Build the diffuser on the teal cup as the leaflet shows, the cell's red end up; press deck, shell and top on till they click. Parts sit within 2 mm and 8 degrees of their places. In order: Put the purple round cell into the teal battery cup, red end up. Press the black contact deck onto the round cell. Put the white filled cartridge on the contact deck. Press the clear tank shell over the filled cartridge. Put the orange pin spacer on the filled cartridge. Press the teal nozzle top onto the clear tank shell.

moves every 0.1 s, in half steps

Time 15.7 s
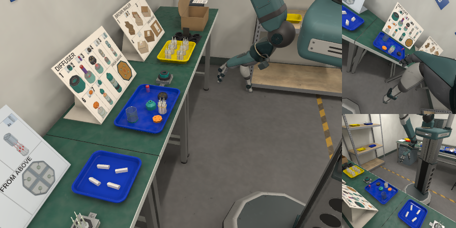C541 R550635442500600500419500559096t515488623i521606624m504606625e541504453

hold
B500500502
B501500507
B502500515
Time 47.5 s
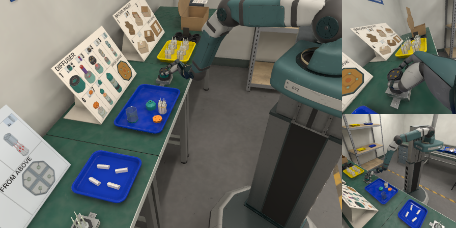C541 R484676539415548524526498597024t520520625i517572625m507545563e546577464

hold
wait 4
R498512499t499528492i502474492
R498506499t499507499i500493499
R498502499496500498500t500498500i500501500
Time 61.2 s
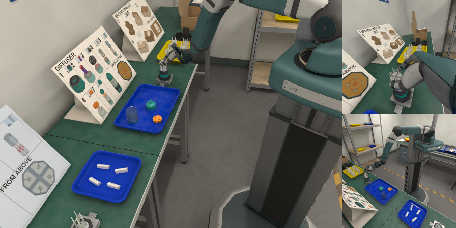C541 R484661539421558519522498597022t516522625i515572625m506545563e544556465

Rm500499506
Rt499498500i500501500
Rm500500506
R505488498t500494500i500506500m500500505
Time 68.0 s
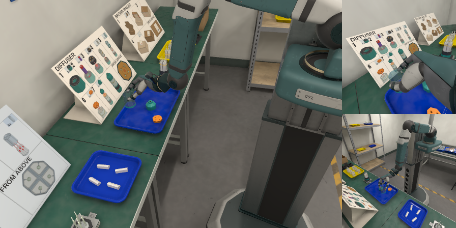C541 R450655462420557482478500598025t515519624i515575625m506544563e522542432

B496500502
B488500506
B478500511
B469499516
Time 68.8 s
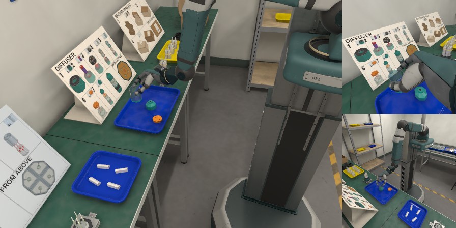C541 R457655473422557475470500595025t515519624i515575625m506544563e530543447

B436498531
B432498532
B429498533
B428497534
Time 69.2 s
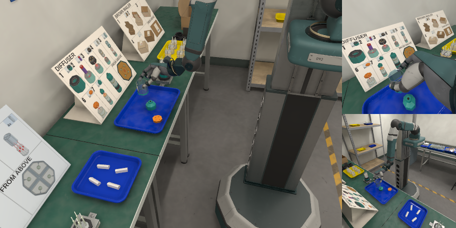C541 R463655485425557468461500592025t515519624i515575625m506544563e538543466

B428497534
B428497532
B430498531
B433498530
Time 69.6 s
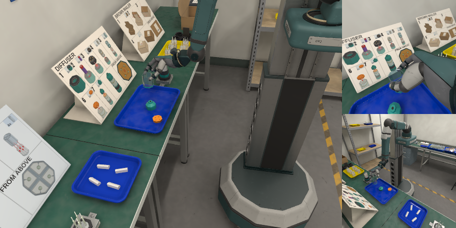C541 R468655499428557461452500588025t515519624i515575625m506544563e544543487

B437498529
B442498526
B449498523
B456499519
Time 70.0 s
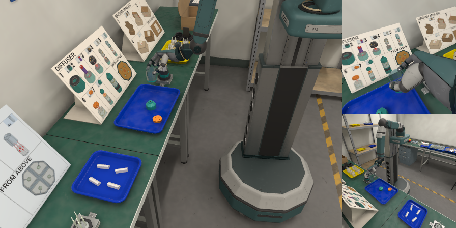C541 R471655509432557455445500584025t515519624i515575625m506544563e548543504

B464499515
B472499512
R500500500 B481499509
B490500503
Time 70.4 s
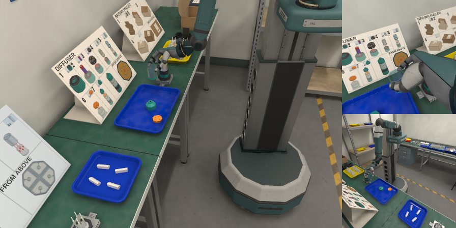C541 R472655515433557453443500582025t515519624i515575625m506544563e549543513

hold
hold
hold
hold
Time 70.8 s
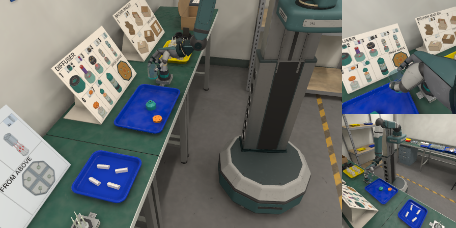C541 R472655515433557453443500582025t515519624i515575625m506544563e549543514

R501496503 B500500500
R508482512500502500500
R515462526500506500500
R522442542500508500500
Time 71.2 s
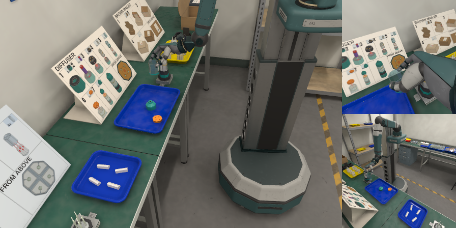C541 R474649519432557455445500583025t515519624i515575625m506544563e551539516

R527432555500510500500
R535432567500514500500
R538442570500514500500
R535480567500514500500
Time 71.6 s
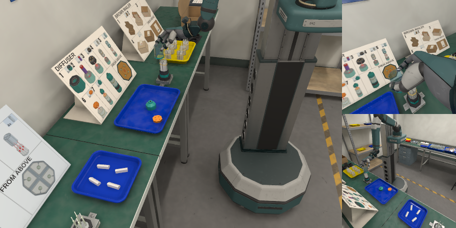C541 R481636533428557462453500588025t515519624i515575625m506544563e557525522

R527520555500512500500
R517542533
R505542515t501511498m500501499
R502526505499502502500
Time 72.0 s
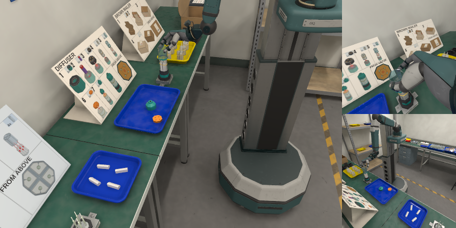C541 R484644539426557465457500590025t515519624i515575625m506545563e556530526

hold
R502500501500500500500
hold
R500500500
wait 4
